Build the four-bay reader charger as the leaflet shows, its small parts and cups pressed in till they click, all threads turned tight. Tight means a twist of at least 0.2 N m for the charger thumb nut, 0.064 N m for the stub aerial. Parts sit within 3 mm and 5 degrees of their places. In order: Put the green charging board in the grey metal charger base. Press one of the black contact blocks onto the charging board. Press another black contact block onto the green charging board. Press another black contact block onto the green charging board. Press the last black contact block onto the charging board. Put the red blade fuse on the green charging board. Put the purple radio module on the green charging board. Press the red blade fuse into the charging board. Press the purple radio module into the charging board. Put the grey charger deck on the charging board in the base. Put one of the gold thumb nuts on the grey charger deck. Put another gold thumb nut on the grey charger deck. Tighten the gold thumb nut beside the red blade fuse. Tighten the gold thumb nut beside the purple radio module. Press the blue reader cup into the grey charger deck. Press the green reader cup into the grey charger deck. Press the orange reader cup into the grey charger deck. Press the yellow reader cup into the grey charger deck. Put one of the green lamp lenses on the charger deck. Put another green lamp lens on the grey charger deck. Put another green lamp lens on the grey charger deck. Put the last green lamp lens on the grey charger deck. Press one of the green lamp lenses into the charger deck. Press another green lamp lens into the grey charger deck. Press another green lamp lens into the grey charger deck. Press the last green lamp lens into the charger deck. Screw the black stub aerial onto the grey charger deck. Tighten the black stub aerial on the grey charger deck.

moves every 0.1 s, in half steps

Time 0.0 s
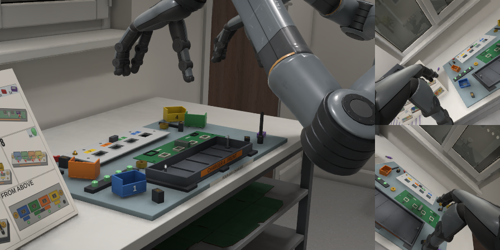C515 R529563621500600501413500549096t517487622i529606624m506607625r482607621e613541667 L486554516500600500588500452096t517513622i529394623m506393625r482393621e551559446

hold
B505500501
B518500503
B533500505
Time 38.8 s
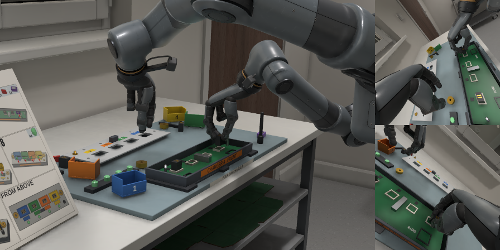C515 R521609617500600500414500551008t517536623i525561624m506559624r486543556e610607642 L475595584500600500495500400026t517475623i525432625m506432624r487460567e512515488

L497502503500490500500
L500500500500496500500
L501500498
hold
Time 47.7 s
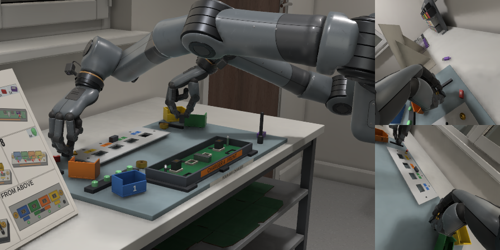C515 R497607667500600500400500500008t516534623i525559624m506558624r487540560e605590660 L433608582499600500550501586008t517466623i525441624m506442624r487460560e508534540

R506442462500462500500 L561470502500540500500m500515492r500499497e489416427
R508450450500452500500 L581484505501552498500e495426421
R509458441500444500500r500501499 L598496507501562498500e502436422
R508476445500448500500 L608502509499568497500r500499499
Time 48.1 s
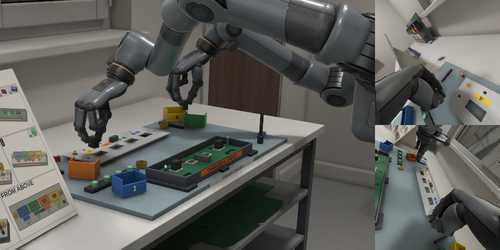C515 R498596656500600501406500466008t516534623i525559624m506558624r487541557e601585663 L450603583499600500579501562008t517466623i525441624m506442624r487459557e507518523

R506490455500456500500 L610502509499570497500
R505500470498472499500 L611502512501570498500
R501500485498486499500 L612502510501572498500e513474443
R500500496 L610502507499572497500
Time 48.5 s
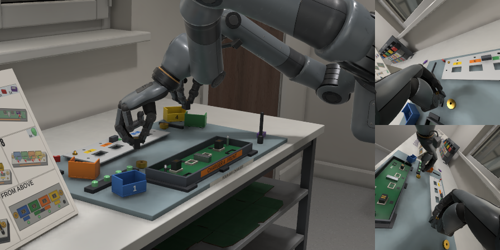C515 R499595649500600500416500445008t516534623i525559624m506558624r487542557e599584662 L473603585499600501599501513008t517466623i525441624m506442624r487458557e509510508

L608502509498570499500
L603506509500566500500
R500500500 L595510508501562498500e506502466
L573520506499548497500e501506481
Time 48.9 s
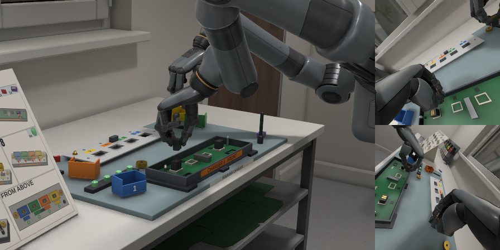C515 R499595649500600500417500445008t516534623i525559624m506558624r487542557e598584662 L496604587499600500593501463008t517466623i525441624m506442624r487458557e511510499

L550528504499532497500e495514496
L525528503501518498500e494514500
L506518500
L500508500
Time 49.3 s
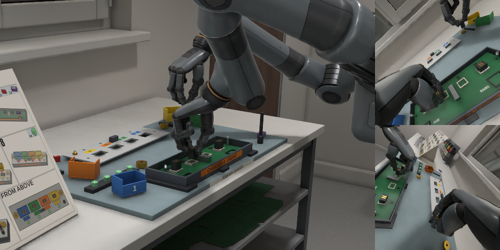C515 R499595649500600500417500445008t516534623i525559624m506558624r487542557e598584662 L503609587500600500586500449008t517466623i525441624m506442624r487458557e510512499

L500502500
hold
hold
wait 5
L500500500499502502500
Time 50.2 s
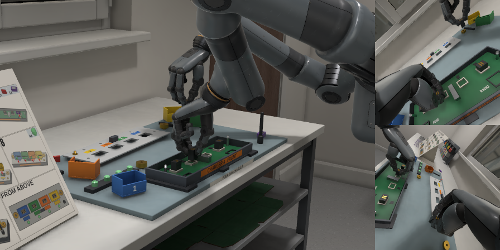C515 R499595649500600500417500445008t516534623i525559624m506558624r487542557e598584662 L503610587500600500586500449008t517466623i525441624m506442624r487458557e510512499

L499502502503506503500
L499506502505508504500
L497506501505508504500
L497506501503506503500
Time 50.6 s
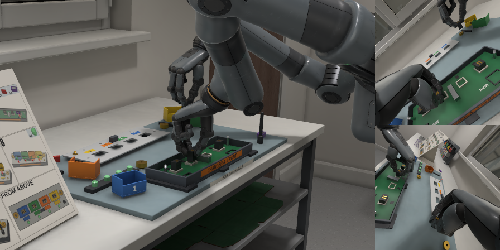C515 R499595649500600500417500445008t516534623i525559624m506558624r487542557e598584662 L502611588497600503583504445008t517466623i525441624m506442624r487458557e509514497

L499508502
L502510501
L500510500
L498510499
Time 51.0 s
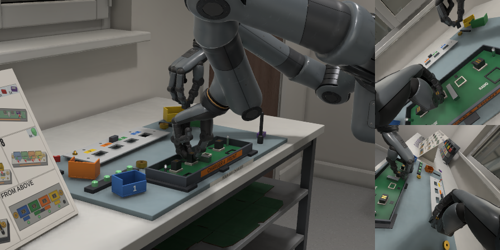C515 R499595649500600500417500445008t516534623i525559624m506558624r487542557e598584662 L502613588496600503582505444008t517466623i525441624m506442624r487458557e509516498

L500512500
L501516498
L499520497
L498524499
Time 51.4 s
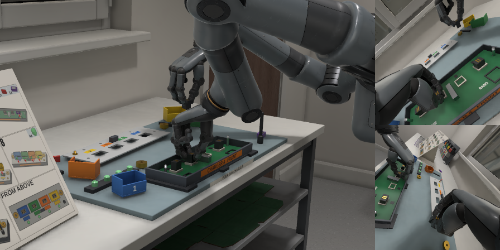C515 R500595649500600500417500445008t516534623i525559624m506558624r487542557e598584662 L502613588496600504582506443008t517466622i525441624m506443624r487458557e508517498

L498528499
L499532497
L499536497
L499540497e490530505
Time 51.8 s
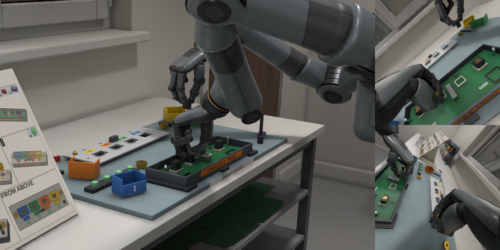C515 R500594649500600500417500445008t516534623i525559624m506558624r487542557e598584662 L502613588495600505582507444007t516466622i525442624m506443623r487458557e508517498

L497504501499500497500e500498500
hold
hold
hold
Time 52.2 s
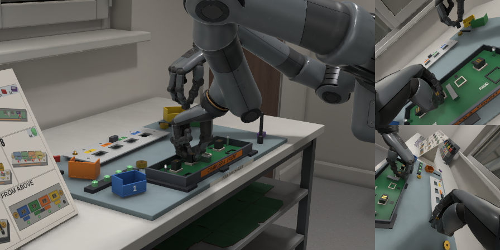C515 R499595649500600500417500445008t516534623i525559624m506558624r487542557e598583662 L502613588496600504582506443008t516467622i524442624m506443623r487458557e508517498

hold
hold
R500502496500504500500 L501500498t502480493i499509497m500509496r500499500
R502502490500506500500t504528488i499483493r500501499 L501496498t501495499i500502499m500502499r500499500
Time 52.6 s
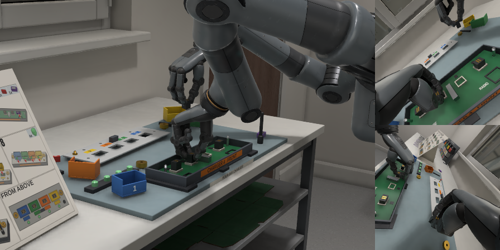C515 R499595649500600500416500446008t516534623i525559624m506558624r487542557e599584662 L502613588496600504582506443008t517467622i525442624m506443624r487458557e508517497

R503500493500504500500 L500496500t500501500i500499500m500500499r500501500
R501498498500502500500 L500494500t500501500m500499500r500501500
R500500500 L500490500t500501500i500499500m500499500
R500500494500504500500 L500482500t500502500i500498500m500498500
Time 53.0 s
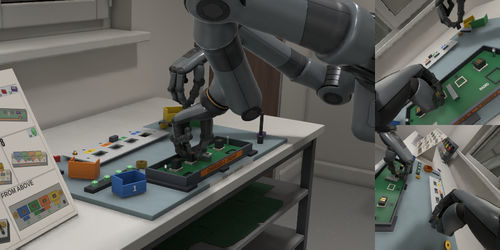C515 R500595648500600500415500448008t517534623i525559624m506558624r486543556e599584662 L502612588496600504582505443013t517470623i525440624m506441624r487458557e509516497

R508500469500520500500 L495464496498504499500t500503500i500496500m500496500
R517500442500538500500 L488446493498510499500i500498500m500498500
R525500417501556498500 L468438484498526499500t500503500i500495500m500494500r500501504
R528500402501566498500 L447440471499542497500m500494500r500502506e542486417
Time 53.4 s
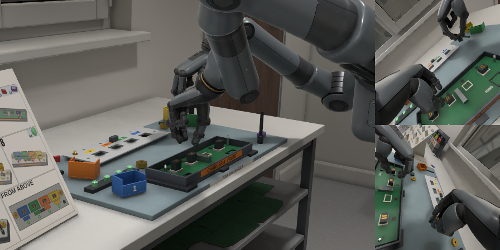C515 R503595637500600500404501473008t517534623i525559624m506558624r486543556e602589659 L498602587497600503576504435020t517473623i525436624m506437624r487459558e513510489

R525506405500564500500 L435458467499550497500i500496501r500501507e539490431
R522512414498558499500 L432478466498552499500t500501501m500498501r500500506e530478466
R518514430498550499500 L436488472498550499500e520466497
R516518446500540500500 L445492477497542501500e510468512
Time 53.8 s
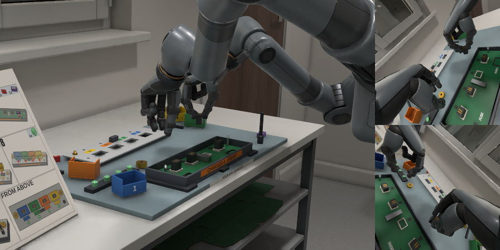C515 R508597617500600500401500516008t517534623i525559624m506558624r486543556e599596651 L484595579500600502547502412026t516475624i525432625m506432625r487460566e520506480

R512522456500532500500 L454496481497534501500r500500501e503482516
R511524459500528500500 L458500480497530501500
R510524461501526498500 L462502481497530501500
R511530459499526497500 L455502477497536501500
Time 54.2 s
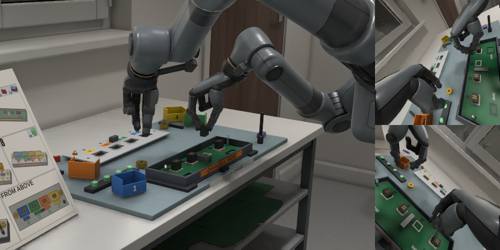C515 R510602608500600500408500539008t517534623i525559624m506558624r486543556e597600644 L474595575499600501525501403026t516475624i525432625m506432625r487460567e519507481

R508540460498526499500 L449500472497542501500
R506536472500518500500 L459500478498536499500
R504522489500508500500 L478500490500522500500
R503510499 L493498497
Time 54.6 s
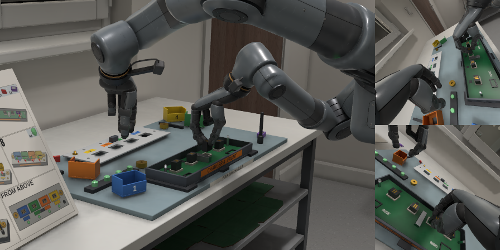C515 R512609602500600500414500551008t517534623i525559624m506558624r486543556e597602639 L466595570500600500500500400026t516475624i525432625m506432625r487460567e515515481

L500498500500502500500
hold
hold
hold
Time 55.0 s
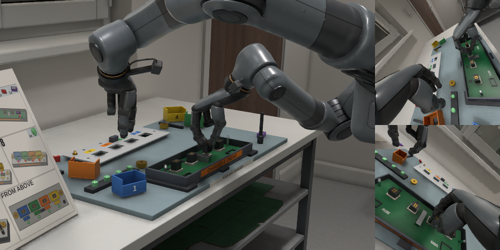C515 R512609602500600500414500551008t517534623i525559624m506558624r486543556e597603639 L466595570500600500499500400026t516475624i525432625m506432625r487460567e515515481

L500500500
hold
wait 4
R500502500502500501500
R497504501501498503500
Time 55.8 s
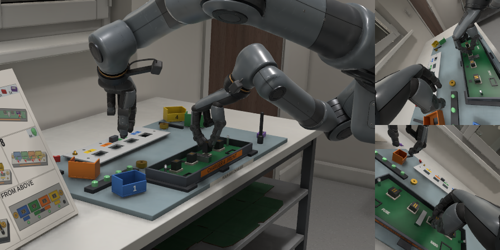C515 R512610602500600500414500551008t517534623i525559624m506558624r486543556e597603639 L466595570500600500499500400026t516475624i525432625m506432625r487460567e515515481

R497506501500496504500
R499506502500494504500
R500506500501496503500
R500508500
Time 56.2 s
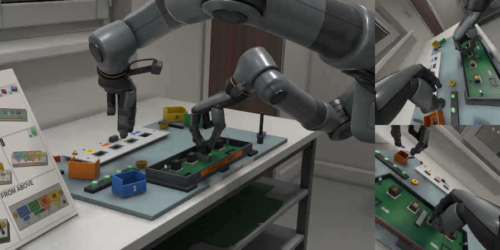C515 R511611603497600501412497548008t517534623i525559624m506558624r486543556e599603641 L466595570500600500499500400026t516475624i525432625m506432625r487460567e515515481

R500510500
R500512500
R500512500
R500514500
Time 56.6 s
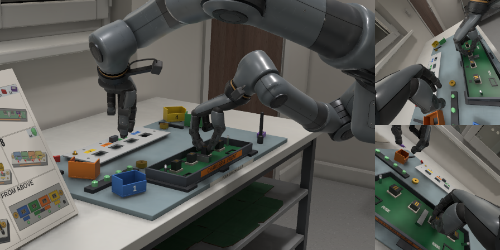C515 R511612603496600501412496548008t517534623i525559624m506558624r486543556e599603641 L466595570500600500499500400026t516475624i525432625m506432625r487460567e515515481

R500518500
R500522500
R500524500
R500530500t504529487i499484494
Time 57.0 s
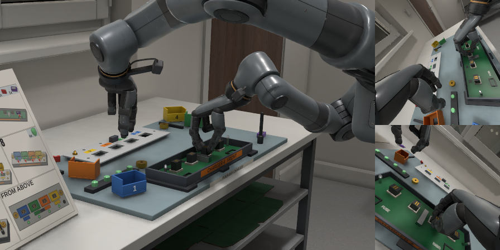C515 R511613603496600501412496548008t516534623i525559624m506558624r486543556e600603641 L466594570500600500499500400026t516475624i525432625m506432625r487460567e515515481

R500534500
R500538500
R498542499 L496504500
R498546499
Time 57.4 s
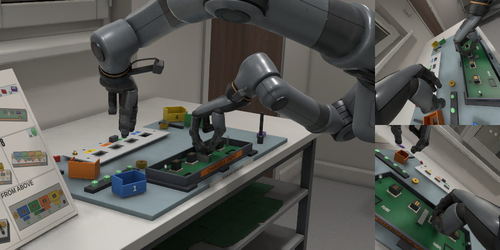C515 R511613603495600501412495548008t516534622i525559624m506558623r486543556e600604641 L467594570499600500499500400026t516475624i525432625m506432625r487460567e515515481

R497502501499500497500 L495504502
R497502501
hold
hold
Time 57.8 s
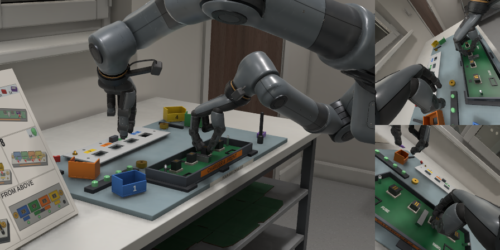C515 R511613603496600501412496548008t516534623i525558624m506558624r486543556e600604641 L466595570500600500499500400026t516475624i525432625m506432625r487460567e515515481

hold
hold
Lt500501500i500498500m500500499
Lt500509501i501489502m500508494
Lt500522502i502475502m500519478
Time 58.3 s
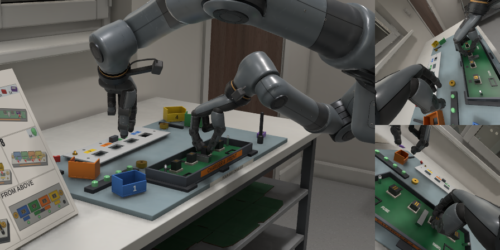C515 R511613603495600501412496548008t516534623i525558625m506558624r486543556e600604641 L466595570500600500499500400029t516477624i526428626m506435623r487460567e515515481

Lt500532499i503469499m500520465
Lt501528496i503476496m500511463
Lm500505475
Lm500501489
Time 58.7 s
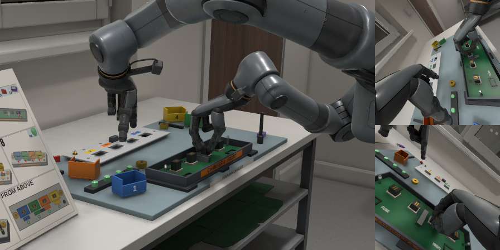C515 R511613603495600501412496548008t516534623i525558625m506558624r486543556e600604641 L466595570500600500499500400067t517510623i529399625m506455580r487460567e515515481

Lm500501495
hold
hold
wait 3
R501502498501498496500t503520493i499490496m500491496 L496500500t500489502i500501500
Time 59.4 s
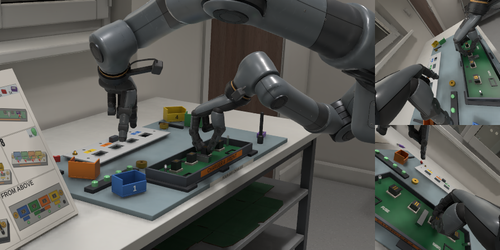C515 R511613603496600501412496548008t516534623i525558625m506558624r486543556e600604641 L466595570500600500499500400068t517512622i529399625m506456575r487460567e515515481

R501498498t501505499i500498499m500498499 L493500502500498500500t499483502i499507500
Rt500499500i500501500m500501500 L487502506502492501500t499483501i499509499
R501496498t500499500i500501500m500501500 L479500509501488503500t500487500i499507499
R501490498t500499500i500501500m500501500 L471500515501484503500t500487500i499507499
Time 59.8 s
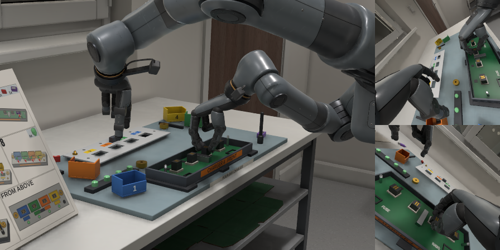C515 R511612602497600501412497547013t516531623i525561625m506560624r486543556e599603640 L462595572499600501506501400043t517492623i528410625m506456575r487460567e514515482

R500482500t500498500i500502500m500502500 L466500517503482503500t500485500i499511500
R500464500499502502500t500495500i501506500m500506500r500499503 L462500516502480505500t500487500i499511500
R501448498t500497500i500504500m500504500r500499505 L462500516502480505500t500491500i499512500
R501440498t500496500i500505500m500506500r500499505 L463500518502480505500t500494500i499512500e493486529
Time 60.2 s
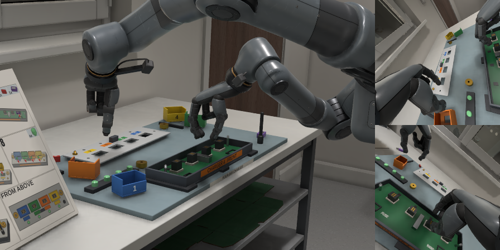C515 R511603602496600501412496548021t516528623i525565625m506565624r487542560e596602639 L454595576496600502521503402021t517477624i526424625m506456575r487460567e513515487

R500440500r500499506 L463500518502480505500t500494500i499512500
R500458500t501498500r500499505 L463500518502480505500t501500499i500504499
R500478500r500499504 L464502516500480504500t501488497i499513496m500500498r500500498
R500492500 L463500518500480504500t500498500i500504500m500501500r500500501
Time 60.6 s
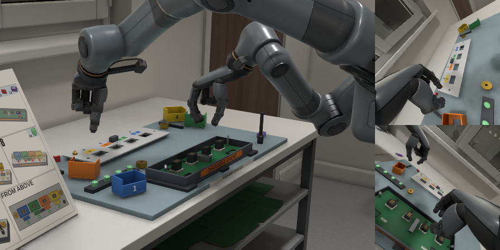C515 R511595602496600501412496548026t517526623i525568625m506568624r487540566e591600638 L445595580492600502535505407006t517470622i525438623m506456574r487460566e511512494

L463504518500478504500i500501501m500500501r500500501
Rr500500501 L461512518500478504500t500499500i500501500m500500501r500500501
L461520518502480507500t502483495i499516494m500500497r500500497
L461526518502480507500t500498500i500502500m500500499r500500499e495494558
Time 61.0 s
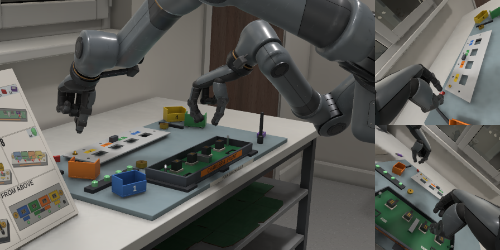C515 R511595602496600501412496548026t517526623i525568625m506568624r487540567e591599638 L437598584488599502550507413000t518462621i524446621m506456573r487460565e510510504

L461532518500480504500t500492498i499508498m500500498r500500498e495502564
L462538516500480504500t499510503i501490504m500500502r500500502e498504574
R500500500499500502500 L463538518500480504500e497512570
L467536520499482504500e482546519
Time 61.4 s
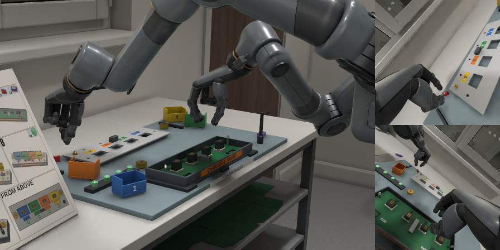C515 R511595602495600501412496548026t517526623i525568625m506568624r487540567e591600638 L429606588485599499561509422006t517469623i525438625m506456575r487460567e509511518

L466534517500482504500i500497500e474570484
R500500500 L465528508502484507500t500501500e478566483
R500500500 L476526506500490504500e485556490
L490518505499494502500e491538490
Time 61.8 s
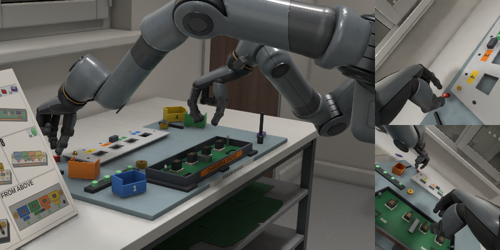C515 R511595602495600501412496548026t517526623i525568625m506568624r487540567e591600638 L424612590483598498569510428008t517471623i525436625m506456575r487460567e504524517

L496508500e495522492
L498502499e498510495
Le499504497
hold
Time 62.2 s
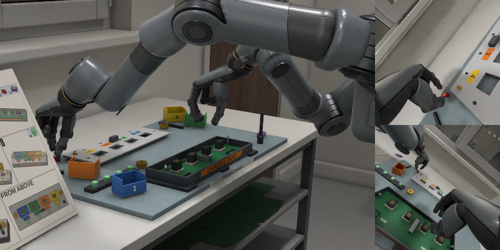C515 R511595602495600501412496548026t517526623i525568625m506568624r487540567e591600638 L423613590482598497569511428008t517471623i525436625m506456575r487460567e504527515

hold
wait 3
L500504500
L502508501502500501500
L502518501e495526490
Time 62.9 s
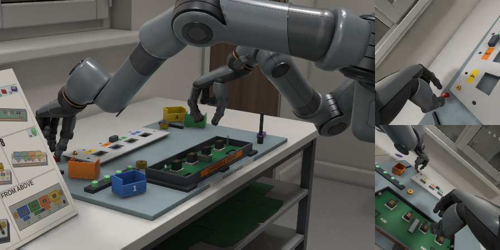C515 R511595602495600501412496548026t517526623i525568625m506568624r487540567e591600638 L423614590482598498569511428008t517471623i525436625m506456575r487460567e503528515

L500526500e496528494
L500522500e496522499
L501510503e498512499
hold
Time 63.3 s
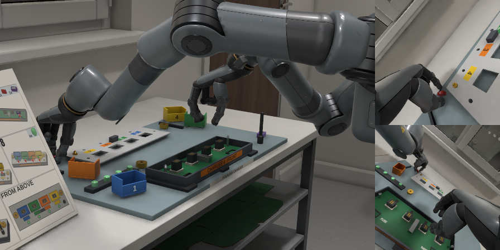C515 R511595602495600501412496548026t517526623i525568625m506568624r487540567e591600638 L423617590482598498569511429008t516471623i525436625m506456575r487460567e503532514

L500508500
hold
hold
L500502500t501496500i500505500
L500498500
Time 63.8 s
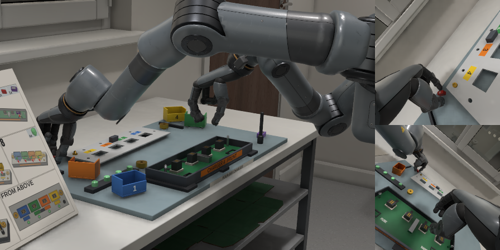C515 R511595602495600501412496548026t517526623i525568625m506568624r487540567e591600638 L423617590482598498569511429006t517469623i525438625m506456575r487460567e503532514

Lt501496500i500505500
L500496500t500496500i499505500
Li500505500
Lt500497500i500505500
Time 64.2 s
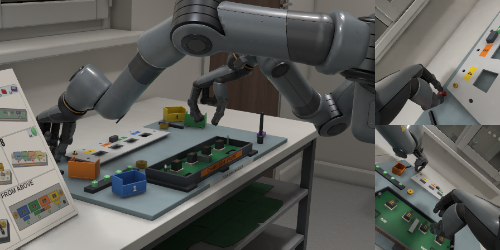C515 R511595602495600501412496548026t517526623i525568625m506568624r487540567e591600638 L423617590482598498569511428000t517465623i524444625m506456575r487460567e503532514

Lt500500501
Lt501497499i500504498m500500499r500500499
Lt501492497i499507496m500500497r500500497
hold
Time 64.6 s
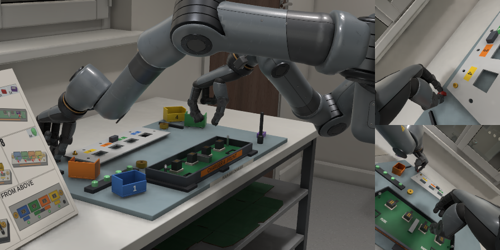C515 R511595602495600501412496548026t517526623i525568625m506568624r487540567e591600638 L423617590482598498569511428000t517465623i524446624m506456573r487460565e503532514

Lt501492498i499507498m500500497r500500497
L500494500m500500497r500500497
L502486501m500500497r500500497
L506470502m500500497r500500497
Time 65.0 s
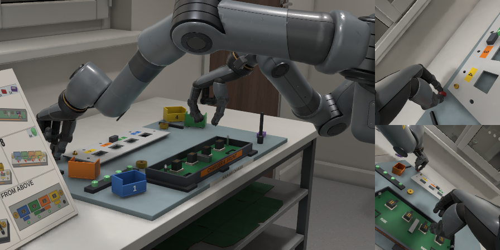C515 R511595602495600501412496548026t517526623i525568625m506568624r487540567e591600638 L424615590482598498569511428000t516464623i524446625m506456569r487460561e503531513

L512458502
L533462504i499508497m500500497r500500497
L557474508
L581488513m500500497r500499498
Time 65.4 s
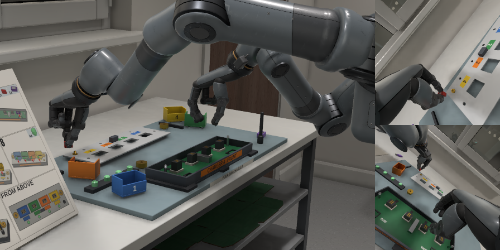C515 R511595602495600501412496548026t517526623i525568625m506568624r487540567e591600638 L433608592482598498569512429000t516464623i524446625m506456566r487460558e504526508

L596496517e507486464
L605500516
L607502517m500499499r500499499
L603510515
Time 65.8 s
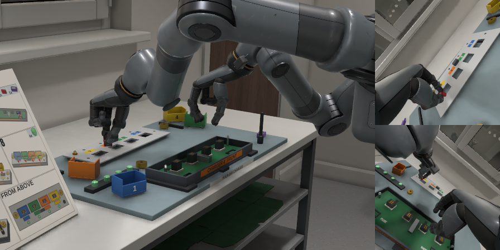C515 R511595602495600501412496548026t517526623i525568625m506568624r487540567e591600638 L456608595481598499569512429000t516464623i524446625m506455564r487458557e505524500

L597518515
L574528513
L552534509e495514513
L528528504e496508509
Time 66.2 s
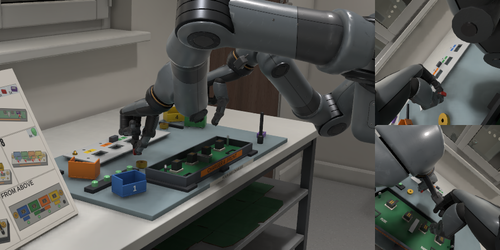C515 R511595602495600501412496548026t517526623i525568625m506568624r487540567e591600638 L470614598482598499569512429000t516464623i524446625m506455564r487458557e505527500

L510516502e497510507
hold
L500502500
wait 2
L500500500
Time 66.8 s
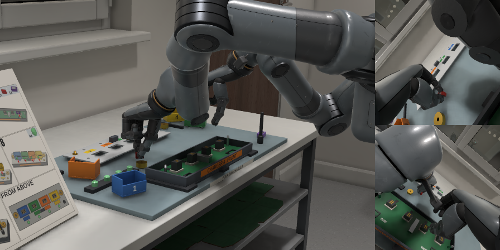C515 R511595602495600501412496548026t517526623i525568625m506568624r487540567e591600638 L471615598482598499569512429000t516464623i524446625m506455564r487458557e505529500

L500504500
L500508500
L500510500
L500510500t503492498r500499500
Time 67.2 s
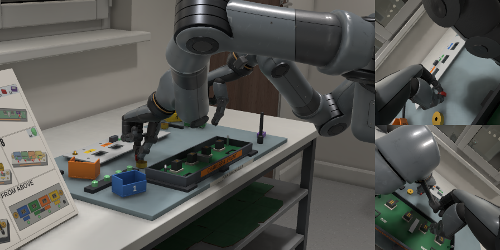C515 R511595602495600501412496548026t517526623i525568625m506568624r487540567e591600638 L471617598482598499569512429000t516464623i524446625m506455564r487458557e504530501

L500510500
L500500500
hold
hold
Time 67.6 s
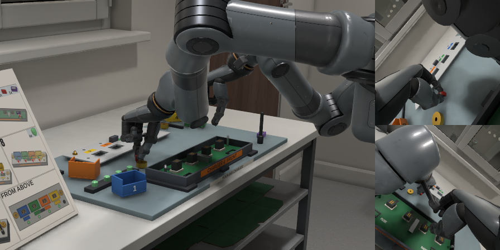C515 R511595602495600501412496548026t517526623i525568625m506568624r487540567e591600638 L471617598482598499569512429000t517464623i524446625m506455564r486457557e504530501

hold
hold
hold
hold
Rt500498501i500503501m500499500
